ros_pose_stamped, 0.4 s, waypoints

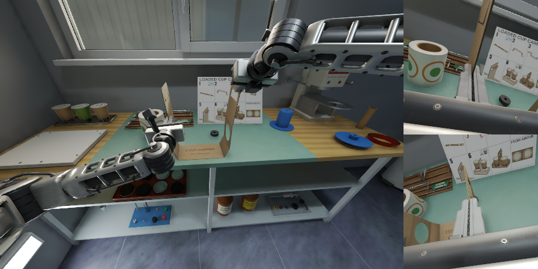R 608 -90 1100, 81 17 -56, 15 -99 -9, 1. L 574 157 990, 99 15 1, 15 -98 9, 1. Base. Head 4 32. Camera 128 6 1208, 85 6 -53, 7 -100 0
right_pose: {position: {x: 0.6081, y: -0.0899, z: 1.0998}, orientation: {x: -0.881, y: -0.045, z: -0.464, w: 0.073}}
right_gripper: {position: 0.0008}
left_pose: {position: {x: 0.5736, y: 0.1566, z: 0.9898}, orientation: {x: -0.699, y: -0.084, z: -0.710, w: 0.023}}
left_gripper: {position: 0.0011}
base: {forward: 0.0000, left: 0.0000, turn_left: 0.000}
head: {pan: 0.069, tilt: 0.559}

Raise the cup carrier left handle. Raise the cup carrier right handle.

right_pose: {position: {x: 0.6019, y: -0.0407, z: 1.0601}, orientation: {x: -0.883, y: -0.068, z: -0.463, w: 0.035}}
right_gripper: {position: 0.0000}
left_pose: {position: {x: 0.5807, y: 0.1198, z: 0.9491}, orientation: {x: -0.703, y: -0.053, z: -0.707, w: 0.055}}
left_gripper: {position: 0.0000}
base: {forward: 0.0001, left: 0.0000, turn_left: 0.000}
